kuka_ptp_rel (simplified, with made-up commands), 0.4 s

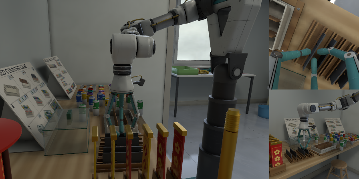R joints 70 7 -97 91 69 -82 6, 500 124 59, 0 -1 -100, 16 99 -1, 18, tips 0 -15 200, 13 8 199, -13 8 200. Torso joints 427. Base. Camera 618 742 349, -25 -95 -21, -97 25 2

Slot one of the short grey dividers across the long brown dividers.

PTP_REL {A1 -0.18, A2 -0.13, A3 -0.05, A4 -0.43, A5 -0.12, A6 0.17, A7 -0.24}
GRIP(18.2)
